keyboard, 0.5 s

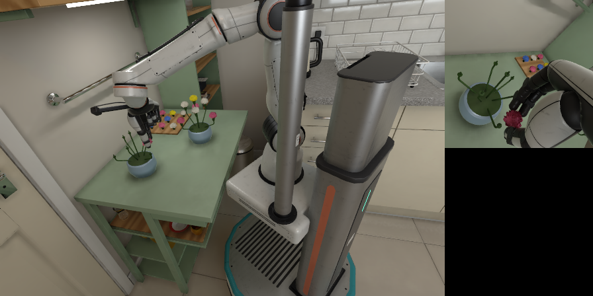R -339 443 716, -1 100 3, -35 -3 94, 29, tips 22 39 177, 34 91 178, 9 90 178, -14 61 79, -31 59 72. Base. Camera 633, -6 58 81, 99 11 0

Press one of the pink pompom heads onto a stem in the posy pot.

> a1 f4 s2 x15
